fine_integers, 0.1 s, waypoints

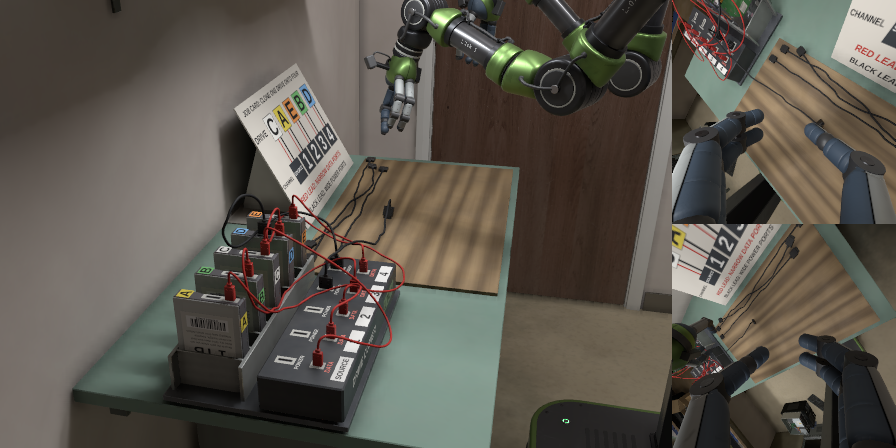R 470 -224 322, 27 27 -92, -52 -77 -38, 32, tips 0 -25 145, 12 24 146, -12 24 147. L 596 27 227, 7 54 -84, 51 -74 -44, 45, tips 0 31 145, 12 -30 147, -12 -30 147. Base. Camera 317 1468 690, 24 -87 -43, -97 -26 -2
47024,-22370,32166,-26507,8352,-2509,3206,0,-2506,14541,1152,2434,14633,-1151,2387,14665,59587,2656,22730,-25042,-6626,-2940,4451,0,3144,14535,1152,-3001,14671,-1152,-3032,14698,0,0,0

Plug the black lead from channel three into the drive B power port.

47052,-22286,32172,-26586,8373,-2506,3200,0,-2522,14541,1151,2356,14640,-1152,2444,14638,59608,2748,22701,-25109,-6634,-2869,4399,0,3161,14573,1152,-3032,14677,-1151,-3026,14704,11,-1684,-4
